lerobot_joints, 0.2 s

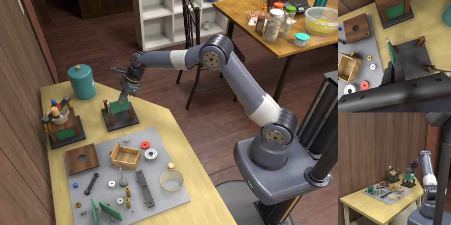R joints 45 53 54 27 56 -61, 588 -405 150, 50 4 -87, 7 -100 0, 4. Torso joints 590. Base. Camera 641 509 977, -21 -67 -71, -95 30 -1
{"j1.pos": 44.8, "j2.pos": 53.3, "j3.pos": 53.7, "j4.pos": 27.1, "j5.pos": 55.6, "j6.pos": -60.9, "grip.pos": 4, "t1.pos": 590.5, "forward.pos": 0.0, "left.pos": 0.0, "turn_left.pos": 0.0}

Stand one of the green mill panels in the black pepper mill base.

{"j1.pos": 44.8, "j2.pos": 53.7, "j3.pos": 53.8, "j4.pos": 27.3, "j5.pos": 55.2, "j6.pos": -61.2, "grip.pos": 0, "t1.pos": 590.5, "forward.pos": 0.0, "left.pos": 0.1, "turn_left.pos": 0.0}
